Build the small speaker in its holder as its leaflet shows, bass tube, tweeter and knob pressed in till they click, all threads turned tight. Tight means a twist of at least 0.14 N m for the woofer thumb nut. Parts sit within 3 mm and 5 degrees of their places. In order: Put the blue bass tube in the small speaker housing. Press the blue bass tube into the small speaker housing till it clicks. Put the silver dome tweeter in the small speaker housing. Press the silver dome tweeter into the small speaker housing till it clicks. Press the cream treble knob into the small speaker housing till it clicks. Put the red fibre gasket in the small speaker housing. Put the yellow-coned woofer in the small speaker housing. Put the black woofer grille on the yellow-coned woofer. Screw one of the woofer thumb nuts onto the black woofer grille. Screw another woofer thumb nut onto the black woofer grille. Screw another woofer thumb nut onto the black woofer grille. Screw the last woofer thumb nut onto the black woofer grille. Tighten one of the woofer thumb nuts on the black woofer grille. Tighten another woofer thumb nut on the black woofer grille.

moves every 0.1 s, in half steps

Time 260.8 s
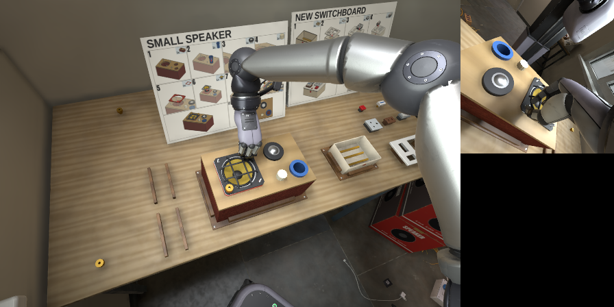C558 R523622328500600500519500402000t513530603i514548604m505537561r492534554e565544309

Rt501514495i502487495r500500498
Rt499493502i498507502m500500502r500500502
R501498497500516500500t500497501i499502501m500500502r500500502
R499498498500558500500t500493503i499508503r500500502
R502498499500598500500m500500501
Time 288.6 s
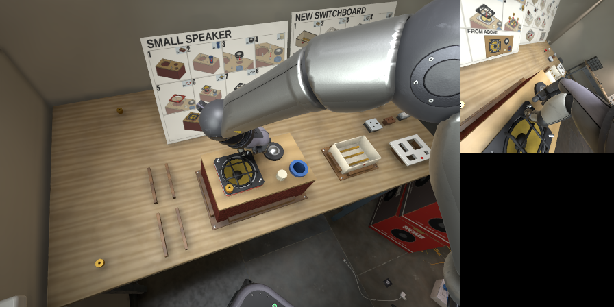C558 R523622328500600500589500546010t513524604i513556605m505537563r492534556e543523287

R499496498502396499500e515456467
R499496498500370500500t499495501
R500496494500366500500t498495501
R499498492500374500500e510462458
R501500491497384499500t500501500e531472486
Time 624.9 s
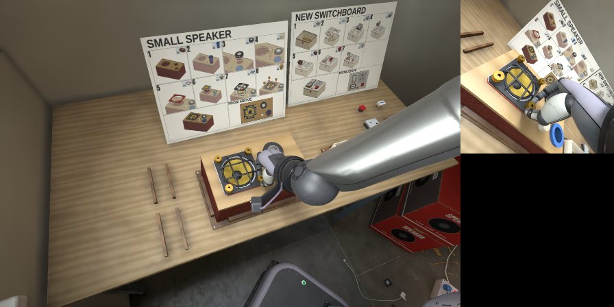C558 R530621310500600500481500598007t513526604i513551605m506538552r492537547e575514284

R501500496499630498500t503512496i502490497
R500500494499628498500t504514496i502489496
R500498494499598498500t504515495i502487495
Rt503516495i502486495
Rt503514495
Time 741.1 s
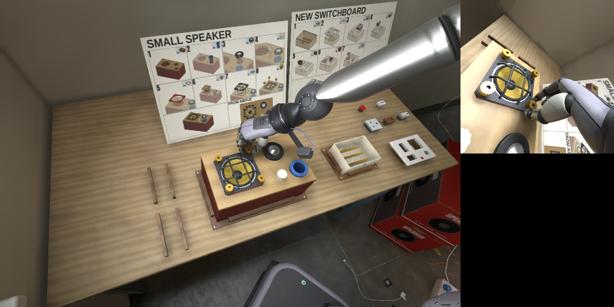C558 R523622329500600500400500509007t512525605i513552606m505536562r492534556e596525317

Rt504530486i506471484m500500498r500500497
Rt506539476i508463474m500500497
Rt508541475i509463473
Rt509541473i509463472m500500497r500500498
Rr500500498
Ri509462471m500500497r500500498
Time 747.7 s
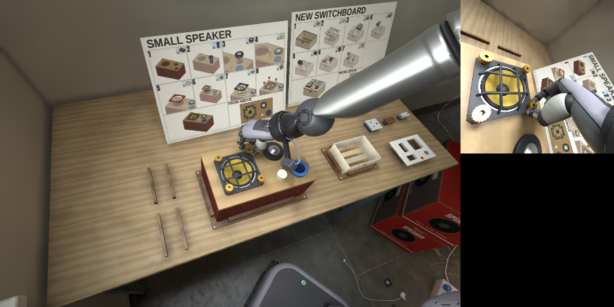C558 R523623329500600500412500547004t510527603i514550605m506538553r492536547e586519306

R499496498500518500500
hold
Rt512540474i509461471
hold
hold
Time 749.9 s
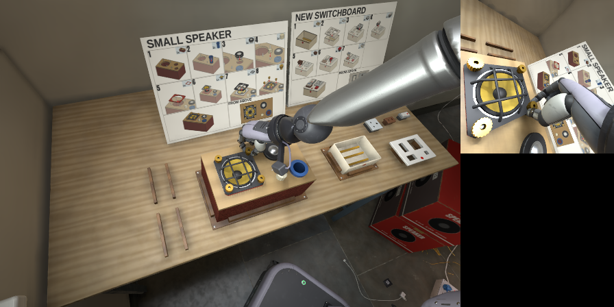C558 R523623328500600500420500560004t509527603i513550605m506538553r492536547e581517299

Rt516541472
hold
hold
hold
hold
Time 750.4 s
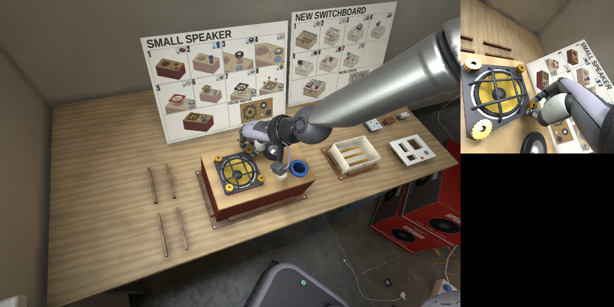C558 R523623329500600500421500562005t511527604i513550605m506538553r492536547e580517298

R499498496500500500500
Rt505536475i511462472
Rt493506498i507473478
Rt492500505i506477482
Rt492500503i505478482
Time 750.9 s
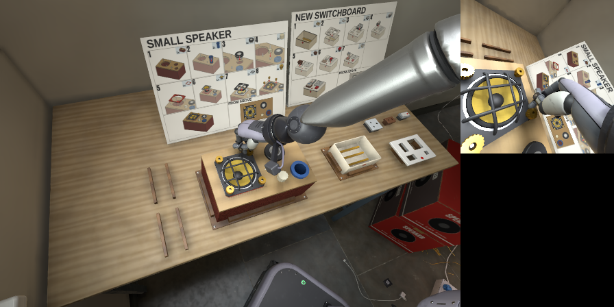C558 R520622328499600500421499562000t525560587i516534599m506538553r492536547e580517298

Rt492501501i506476480
Rt493502500i506475478
Rt495502500i505475477
Rt494498503i503480483m500499501r500500501
Rt492483512i500499497m499499504r500499504
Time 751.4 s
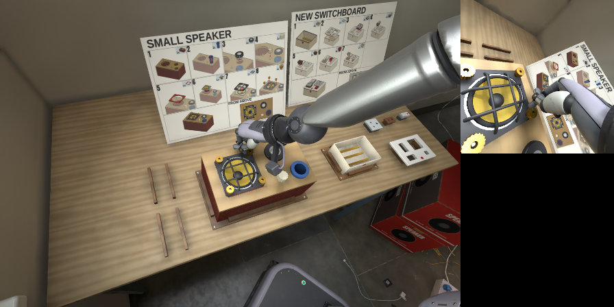C558 R520622328499600500421499562000t526559589i516535600m506538553r492536548e580517298

Rt492470516i495517503m499498507r500498506
Rt493467516i494522504m500499505r500499505
Rt494470511i495519502r500499504
Rt493477505m500500502r500499503
Rt492483501i497502499
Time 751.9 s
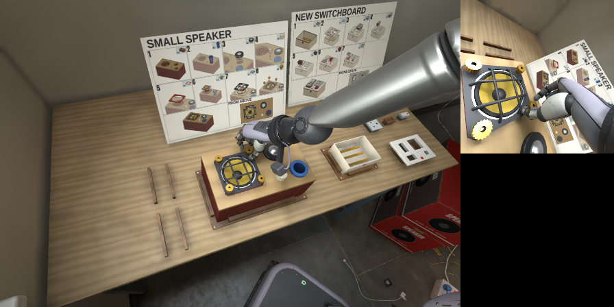C558 R523622328500600500421500562014t518522606i512561604m505536560r492534555e581517298

Rt494494500i498498500m500500502
Rt497500499i499497500m500500502
hold
Rm500501501
Rt499501500
Ri498499500
hold
R499492498
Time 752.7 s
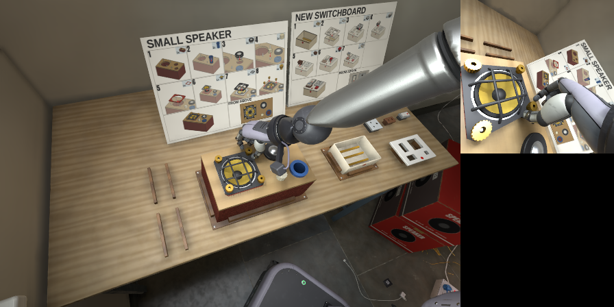C558 R523623328500600500421500562015t513521605i512559605m506537562r492534555e580517298

R499474496500498500500
R492456495500492500500
R477450489500478500500
R458456484500466500500
R443472478500458500500
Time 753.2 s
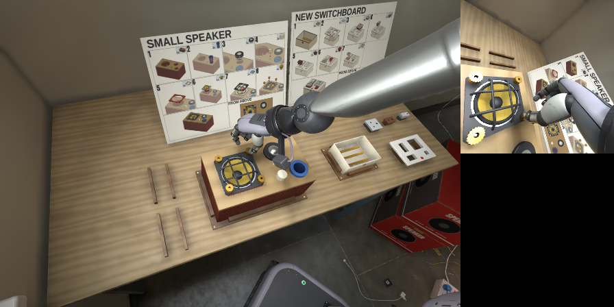C558 R518615327500600500414500551015t513521605i512559605m506537562r492534555e582514295

R431486474500456500500
R428498473500454500500
R431510474500454500500
R448524481500460500500
R465536487501468502500
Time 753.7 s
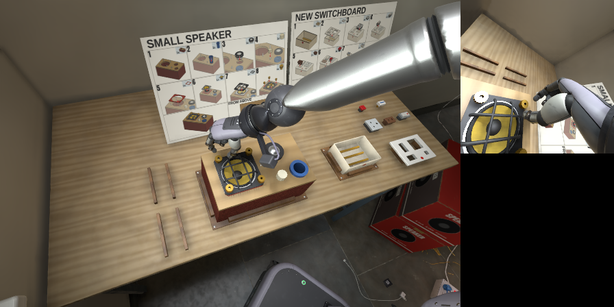C558 R505616322500600500403500523015t513521605i512559605m506537562r492534555e579520300

R482542492
R492536495
R499524496
hold
Rt499500499
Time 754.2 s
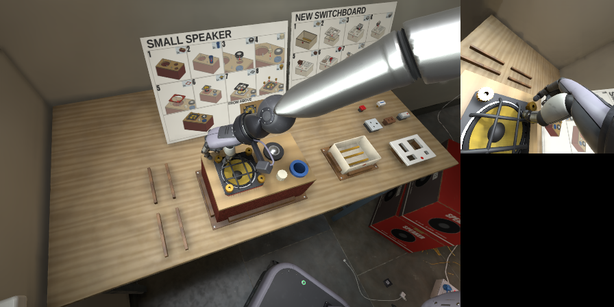C558 R504622321500600500401500517014t513521605i512558605m506537562r492534555e577525306

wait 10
R502498499
hold
hold
R502498499
hold
Rt500499501
hold
hold
hold
hold
R502498499
hold
hold
hold
Rt499503500
R501498497t499506500i498497500
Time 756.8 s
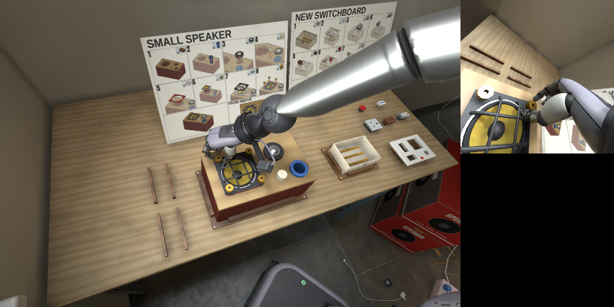C558 R504622322499600500401500517013t513522605i512558605m506537562r492534555e578525307

hold
Rt500506500
Rt500501499i498496499
Rt500500499
hold
Ri499498500
hold
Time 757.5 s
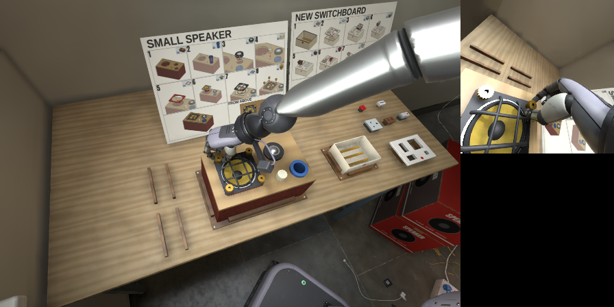C558 R504622322499600500401499517008t513525605i513553605m506537562r492534555e578525307

Ri499498500
Ri499497500
Rt501505499i500497499
Rt502523491i503480491m500500498r500500498
Rt505538479i507467480m500500497
Rt507542473i509463474r500500497
Rm500500497
Ri509463474r500500498
Rm500500497r500500498
Rr500500498
hold
Rm500500498r500500498
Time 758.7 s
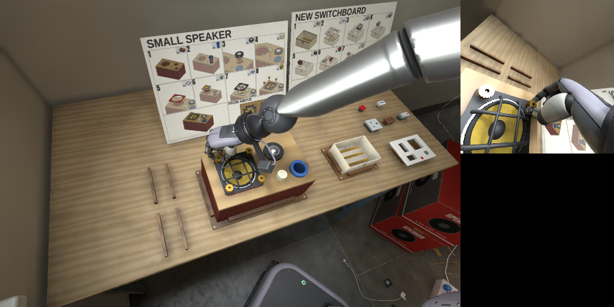C558 R505622322499600500401499517003t513528604i513551604m506537556r492534550e578525307

Rt503527487i505475487r500500499
Rt501505499i501495499m500500501r500500501
Rt500499500i500501500
Rt500498500i500503500m500500501r500500501
Rt500498499i500503500
hold
Ri500501500
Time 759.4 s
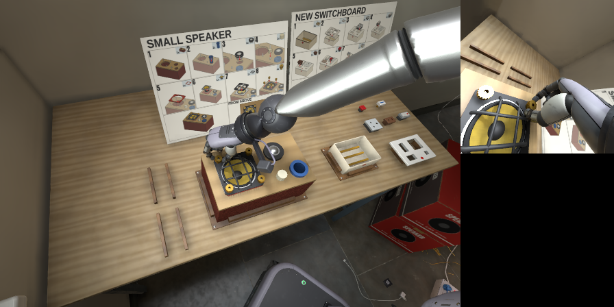C558 R504622322499600500401499517009t513524603i513555605m506537556r492534551e578525307

Rt500498500i500498500m500500501
R501500496i499499500m500500502r500500502
Rt500498501m500500503r500500503
Ri500501501m500500503
hold
Ri500501500m499500502r500500501
hold
Rt500502500i500497500m499500502r500500502
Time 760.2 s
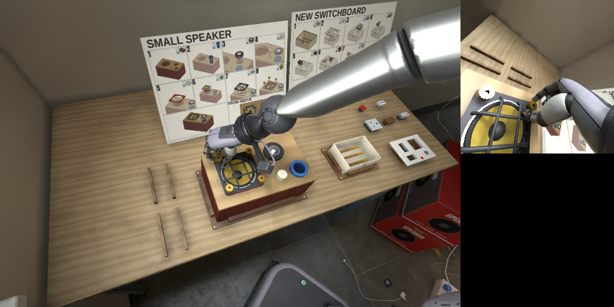C558 R504622322499600500401500517011t513523604i513555605m505537561r492534554e578525307

Rt500505500i500496500m500500502
hold
Rt500504500i500497500
Rt501512496i502487496m500500499r500500499
Rt503529487i506471485m500500497r500500498
Rt506541474i509460471r500500497
Rt506540474m500500497
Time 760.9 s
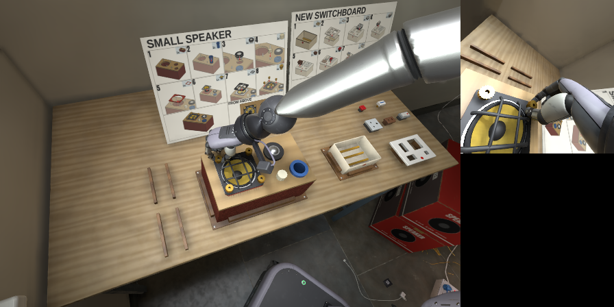C558 R504623322500600500401500517004t513528604i513551605m505537560r492534553e578526307

Rt507541473i510461471m500500497r500500498
Rr500500498
Ri510460470m500500497r500500498
hold
Rm500500498r500500498
R499496498499502498500m500500498r500500498
R499498496501508497500
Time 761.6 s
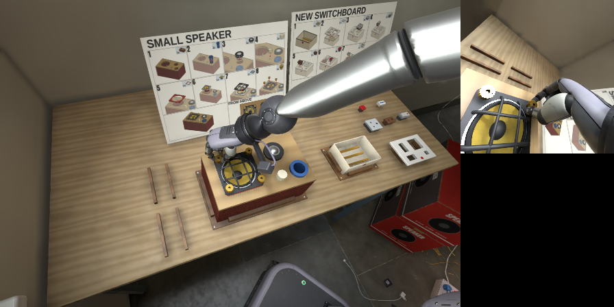C558 R505623322500600500401500517003t513529604i513551605m505537555r492534549e578525307

R499498496501516497500m500500498r500501498
R499498496502522499500
R499498498500522500500
hold
Rm500501499r500501499
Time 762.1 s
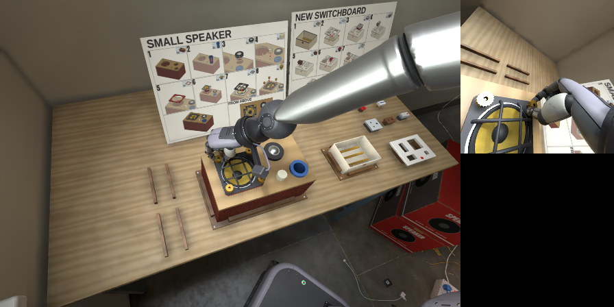C558 R505623321500600500404500529003t511529604i513551605m505537553r492535548e575524301

hold
hold
R500496500500510500500
R500496500500518500500
R500496500502518499500
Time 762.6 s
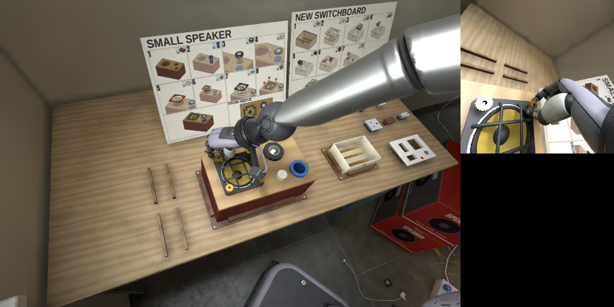C558 R504623321500600500406500535003t510529604i513551605m506538552r492536547e574523300

hold
hold
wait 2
R500498500
hold
R500498500500506500500t512540473i510460471r500501500
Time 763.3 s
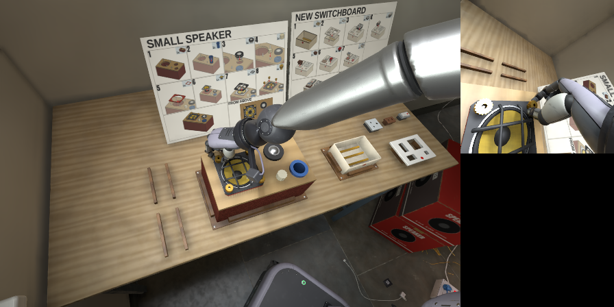C558 R504623321500600500408500538003t510529603i514551605m506538552r492536547e572523297

R501496502500510500500
R501496502500510500500
hold
hold
R500498500500502500500
hold
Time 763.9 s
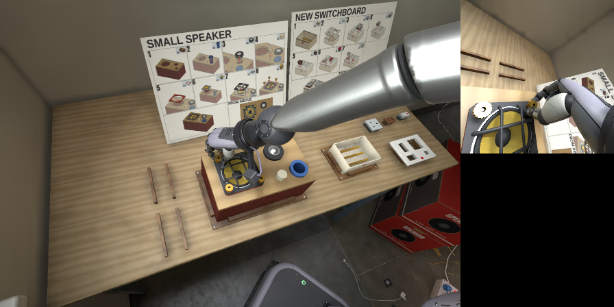C558 R504623322500600500409500542004t511528604i514551605m506538552r492536547e571522295

hold
R500498500500508500500
R500496500500514500500
hold
hold
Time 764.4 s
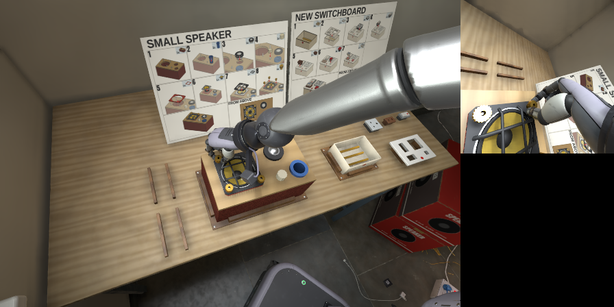C558 R504622322500600500412500547004t510528604i514551605m506538552r492536547e570522292

hold
hold
R501498502500508500500t512540473i510460472
R501498502500514500500
hold
R500496500
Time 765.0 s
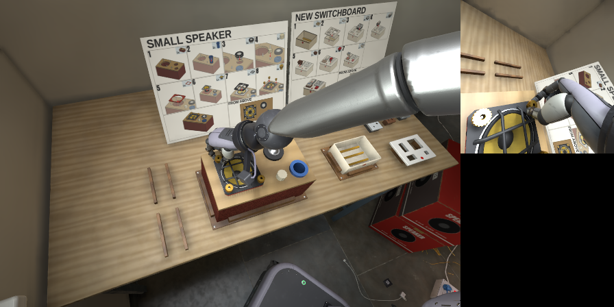C558 R504623322500600500414500552004t511528604i513551605m506538552r492536547e568522290

hold
hold
Rt512541472i510461472
R500496500500502500500
hold
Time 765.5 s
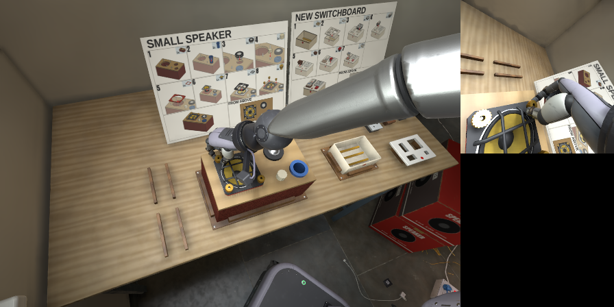C558 R504622322500600500415500553004t512528604i513551605m506538552r492536547e568522289

hold
Rt506524490i504477490
Rt499500500i501500500
Rt500499500i500502500
R501498497t500498500i499503500
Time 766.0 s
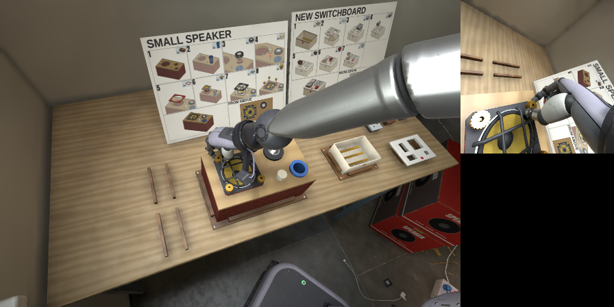C558 R504622322500600500415500553007t512525605i514553605m506538552r492536547e568522289

Rt500498499i499503500
Rt500498499i500503500
R501500497i500501500
Rt500497500m500499503r500499503
Rt500498501m500499505r500499504
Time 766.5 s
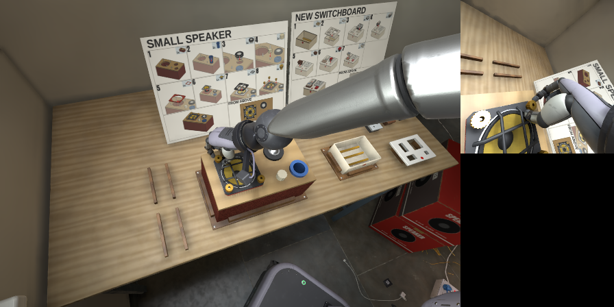C558 R504622322500600500415500553012t512522604i513555605m506537554r492536548e568522288

Rt501499501r500499504
Ri500501500r500499505
Rm500500502r500499504
Rt500501500r500499504
Rm500500502
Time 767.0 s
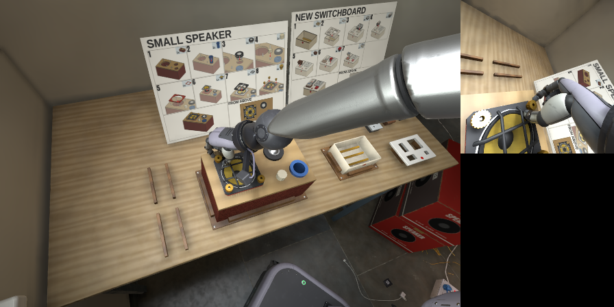C558 R504622322500600500415500553012t513522605i513557605m506537558r492534555e568522288

R499498498502498499500m500500502
R499498498502488499500
R499500498500478500500m500500502
R501500497500470500500
R502500499500468500500m500500502
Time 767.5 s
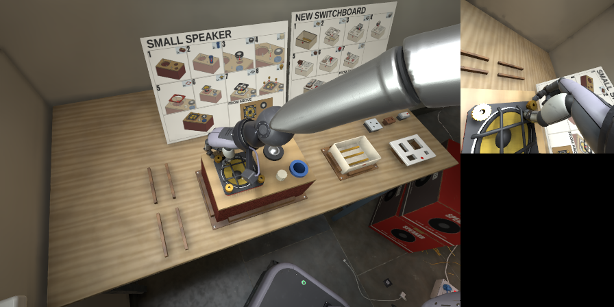C558 R504622322500600500410500543012t513522605i513557605m506537561r492534555e570522293

R502498499500474500500
hold
R499498498
hold
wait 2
R501498496
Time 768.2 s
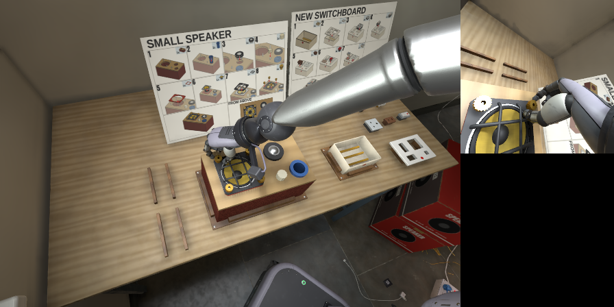C558 R504623322501600500406500534012t513522605i513557605m506537562r492534555e573523299

hold
hold
R499498496
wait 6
R502498499
hold
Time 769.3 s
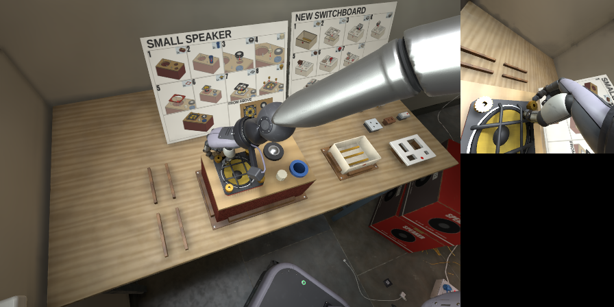C558 R504622322501600500406500535012t513522605i513557605m506537562r492534555e573523298

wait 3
Rt500505500i500496500
hold
Rt500505500i500496500
Rt500501500i500496500
Rt501517494i502484494m500500499r500500499
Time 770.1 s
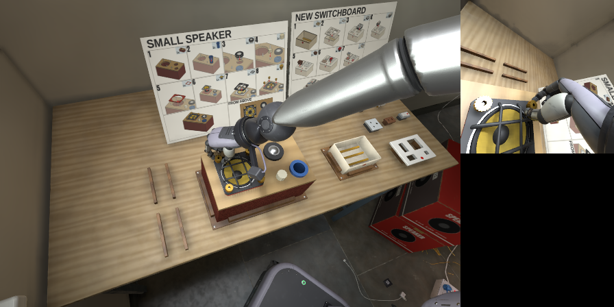C558 R504622322500600500406500535006t513526605i513553606m506537562r492534555e573523299

Rt504532484i506469484m500500497r500500497
Rt506542472i509461472
Rm500500497
R499498498t506542472i509461471m500500497r500500498
Rt506541473r500500498
Rm500500497r500500498
hold
Rm500500498r500500498
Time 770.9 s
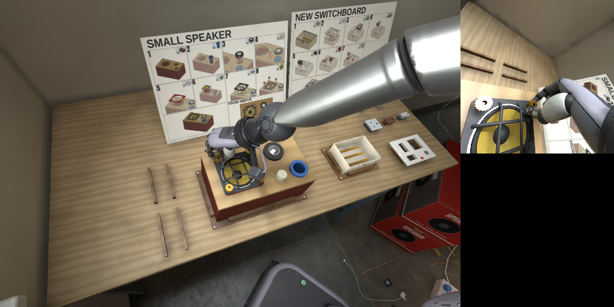C558 R505623322500600500406500535003t513529604i513552605m506537555r492534550e573523299

Rm500500498
R499498498500502500500
R499498498500508500500m500501498r500501498
R499498498500516500500
R499498498500524500500
R499498498500526500500
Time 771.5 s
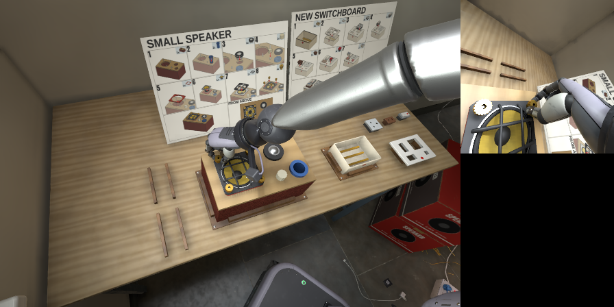C558 R505622322500600500409500541003t512529604i513552605m506538553r492535547e571522295

Rt507541472r500501499
R499498498500510500500
hold
R500498500
hold
hold
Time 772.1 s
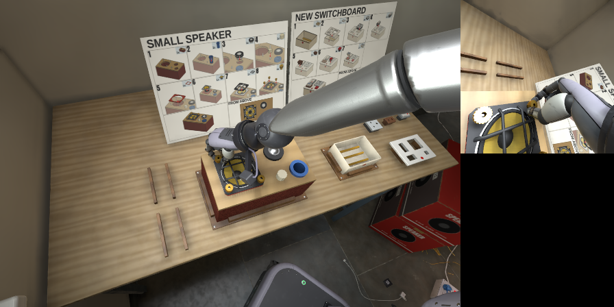C558 R504623321500600500413500549003t510529604i514552605m506538553r492536547e569522291

R500498500500506500500
R500498500500512500500t510541472i509461472
R500498500502516499500
R500498500502516499500
R499498498500512500500
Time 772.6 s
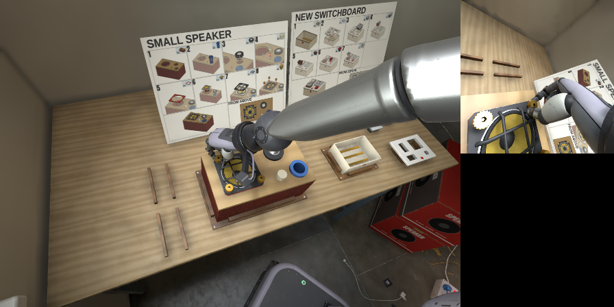C558 R504623321500600500416500555003t510529604i514552605m506538553r492536547e567522287

R500498500500508500500
hold
hold
hold
R500498500500508500500t513541472
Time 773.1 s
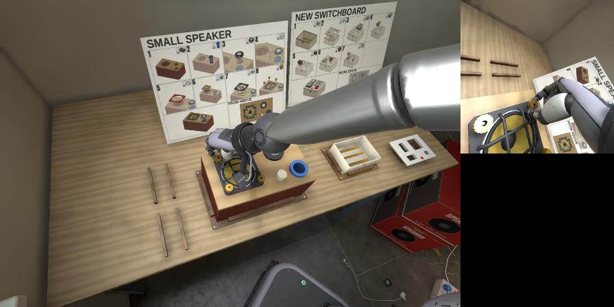C558 R504623321500600500418500558003t509529604i514551605m506538553r492536547e566522285

R499498498500514500500
R499498498500514500500
hold
hold
hold
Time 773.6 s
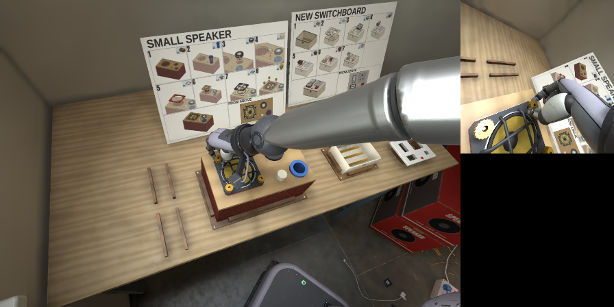C558 R504623321500600500423500563003t509529604i514551605m506538553r492536547e564523280

hold
hold
Rt514541471i509461473
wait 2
Re505498507
Re505498513
Re510498522
Re514498533
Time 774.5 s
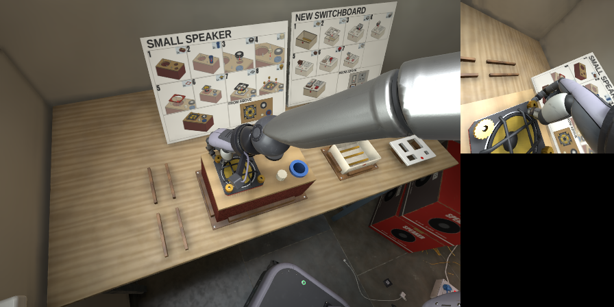C558 R504623321500600500423500563003t509529604i514552605m506538553r492536547e565523282

Rt515541471e525498551
Re535500572
R499498498500504500500e534504569
R499498498500512500500e520504542
R499498498500514500500
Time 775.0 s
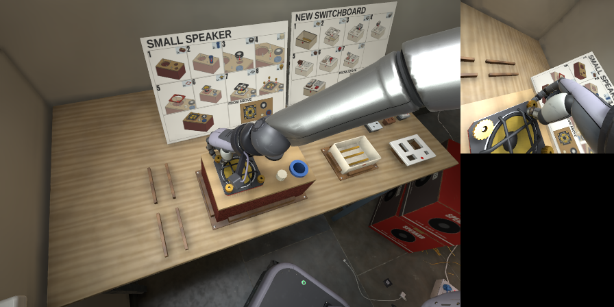C558 R504622322500600500424500565003t511529604i514552605m506538553r492536547e570523294

R499498496500512500500
hold
hold
hold
R499498498500508500500t514542470i510462473
